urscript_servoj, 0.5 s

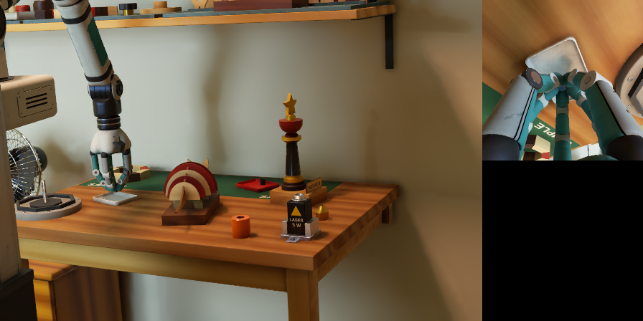R joints -3 63 84 0 33 -72, 651 29 42, 1 0 -100, 25 97 0, 9, tips 0 -12 146, 11 -3 147, 7 10 147, -8 11 146, -12 -4 147. Torso joints 869. Base. Camera -1181 -877 510, 94 29 -20, 28 -96 -6
servoj([-0.0492, 1.0990, 1.4599, -0.0048, 0.5732, -1.2626])
rq_move(240)
set_thumb([0.000, -0.012, 0.146])
set_index([0.011, -0.003, 0.147])
set_middle([0.007, 0.010, 0.147])
set_ring([-0.008, 0.011, 0.146])
set_little([-0.012, -0.004, 0.147])
set_torso([0.869])
set_base([0.000, 0.000, 0.0000])

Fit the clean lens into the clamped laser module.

servoj([0.0847, 0.7814, 1.8548, 0.0061, 0.3361, -1.5427])
rq_move(255)
set_thumb([0.000, -0.005, 0.142])
set_index([-0.002, 0.001, 0.139])
set_middle([-0.001, -0.001, 0.139])
set_ring([-0.001, 0.001, 0.140])
set_little([0.001, 0.001, 0.139])
set_base([0.000, 0.000, -0.0001])
